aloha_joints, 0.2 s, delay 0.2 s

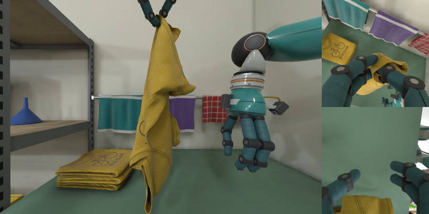R joints 88 65 -69 107 100 -84 -115, 442 -168 1003, 0 13 -99, -100 7 1, 46, tips 0 -32 145, 12 31 147, -12 31 147. L joints 152 45 -99 86 -72 78 -1, 485 10 1342, 64 0 -77, 26 -94 22, 0, tips 0 8 146, 12 -4 148, -12 -3 147. Torso joints 483. Base. Head 0 0. Camera 198 0 1111, 100 0 0, 0 -100 0
[2.658, 0.791, -1.730, 1.507, -1.255, 1.366, -0.018, 0.00, 0.000, 0.008, 0.146, 0.012, -0.004, 0.148, -0.012, -0.003, 0.147, 1.542, 1.135, -1.200, 1.869, 1.747, -1.464, -2.000, 0.37, 0.000, -0.032, 0.145, 0.012, 0.031, 0.147, -0.012, 0.031, 0.147, 0.483, 0.000, 0.000, 0.000, 0.000, 0.002]

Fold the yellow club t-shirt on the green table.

[2.624, 0.716, -1.728, 1.392, -1.266, 1.361, -0.057, 0.00, 0.000, -0.017, 0.132, 0.012, 0.017, 0.137, -0.012, 0.016, 0.137, 1.542, 1.134, -1.200, 1.870, 1.747, -1.464, -1.998, 0.37, 0.000, -0.033, 0.145, 0.012, 0.031, 0.147, -0.012, 0.031, 0.146, 0.483, -0.020, 0.016, -0.002, 0.000, 0.002]
